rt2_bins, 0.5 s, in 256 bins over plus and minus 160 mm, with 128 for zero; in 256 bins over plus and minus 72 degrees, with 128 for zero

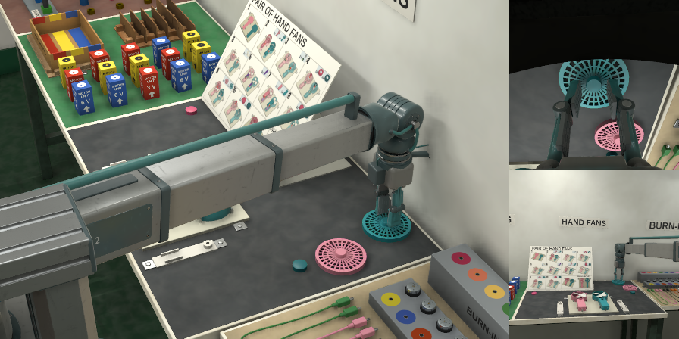R 264 -823 36, 0 0 -100, -100 0 0, 33. Camera -844 -40 1084, 75 -33 -58, -41 -91 -1

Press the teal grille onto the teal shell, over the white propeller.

0 128 128 122 128 128 128 229
